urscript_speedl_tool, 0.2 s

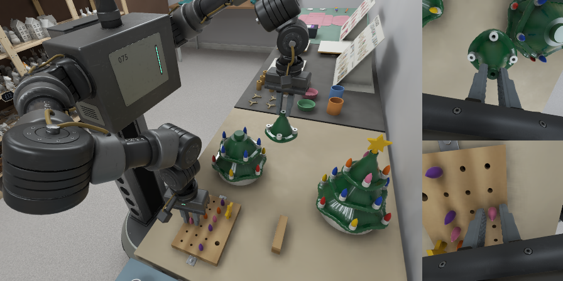R -104 609 392, 0 100 0, -96 0 29, 21. L 184 399 607, 1 100 0, -85 1 52, 17. Base. Camera 1460, -5 63 77, 100 8 0

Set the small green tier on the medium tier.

speedl(in_tool([0.000, 0.000, 0.000, 0.00, 0.00, 0.00]), a=5) # right
rq_move(206) # right
speedl(in_tool([0.122, 0.186, -0.097, 0.01, 0.00, -0.12]), a=5) # left
rq_move(255) # left
set_base([0.000, 0.000, 0.00])
